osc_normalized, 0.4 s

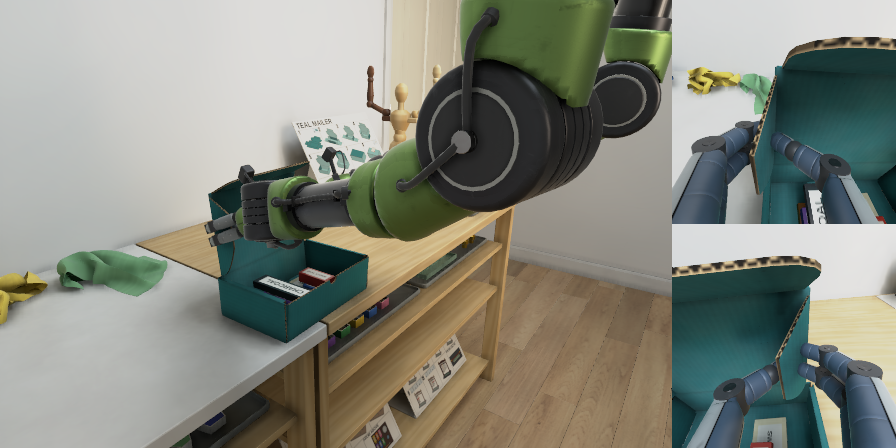R 620 -97 167, 91 4 -41, 4 -100 0, 4, tips 0 2 141, 12 25 146, -12 21 146. L 620 87 165, 91 -4 -41, -5 -100 0, 0, tips 0 -6 140, 12 -21 146, -12 -21 146. Base. Camera -11 559 436, 60 -73 -32, -78 -63 -1

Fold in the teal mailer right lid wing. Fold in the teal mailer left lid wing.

[-0.003, 0.014, -0.002, 0.000, 0.000, 0.000, 1.00, 0.000, 0.000, 0.000, 0.000, 0.000, 0.000, 0.000, 0.000, 0.000, -0.003, -0.014, 0.000, 0.000, 0.000, 0.000, 1.00, 0.000, 0.000, 0.000, 0.000, 0.000, 0.000, 0.000, 0.000, 0.000, 0.000, 0.000, 0.000]
